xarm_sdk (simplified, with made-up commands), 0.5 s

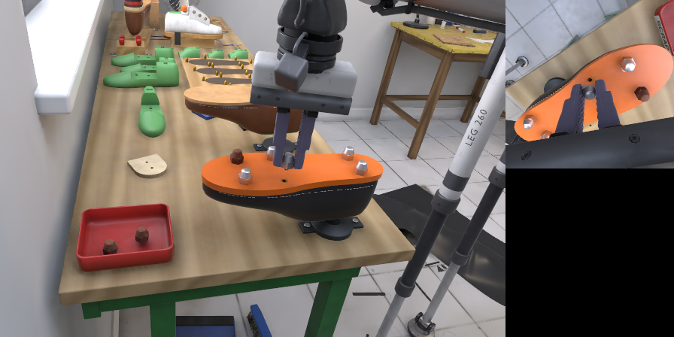R 698 -127 152, 0 0 -100, 79 -62 0, 15. Camera 998 188 395, -52 -67 -53, -82 56 10
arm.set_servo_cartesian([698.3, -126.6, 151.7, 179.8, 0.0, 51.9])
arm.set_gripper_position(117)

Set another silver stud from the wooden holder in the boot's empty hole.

arm.set_servo_cartesian([698.0, -127.3, 128.9, 179.9, -0.2, 28.8])
arm.set_gripper_position(55)
